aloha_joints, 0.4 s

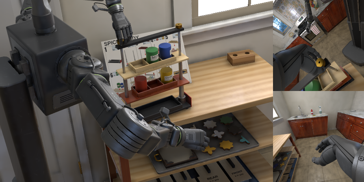R joints 76 102 -124 136 -24 -34 160, 371 -330 303, 46 54 -71, 77 -64 0, 24, tips 13 21 104, 18 58 106, 3 58 105, -11 58 103, -23 60 91. L joints 110 66 -116 103 132 -69 -75, 441 250 424, 0 0 -100, 17 99 0, 27, tips 12 -20 104, 18 -59 105, 3 -58 105, -11 -54 102, -23 -56 92. Torso joints 921. Base. Camera -359 -1280 1234, 41 74 -52, 84 -53 -9
[1.927, 1.158, -2.019, 1.793, 2.308, -1.203, -1.314, 0.33, 0.012, -0.020, 0.104, 0.018, -0.059, 0.105, 0.003, -0.058, 0.105, -0.011, -0.054, 0.102, -0.023, -0.056, 0.092, 1.323, 1.783, -2.169, 2.374, -0.419, -0.596, 2.788, 0.30, 0.013, 0.021, 0.104, 0.018, 0.058, 0.106, 0.003, 0.058, 0.105, -0.011, 0.058, 0.103, -0.023, 0.060, 0.091, 0.921, 0.000, 0.000, 0.000]

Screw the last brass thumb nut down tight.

[2.083, 1.361, -2.140, 2.123, 1.769, -0.834, -0.245, 0.47, 0.013, -0.014, 0.104, 0.018, -0.064, 0.105, 0.003, -0.064, 0.105, -0.011, -0.065, 0.102, -0.023, -0.066, 0.092, 1.323, 1.780, -2.171, 2.372, -0.421, -0.597, 2.791, 0.30, 0.013, 0.021, 0.104, 0.018, 0.058, 0.106, 0.003, 0.058, 0.105, -0.011, 0.058, 0.103, -0.023, 0.060, 0.091, 0.922, 0.000, 0.000, 0.000]
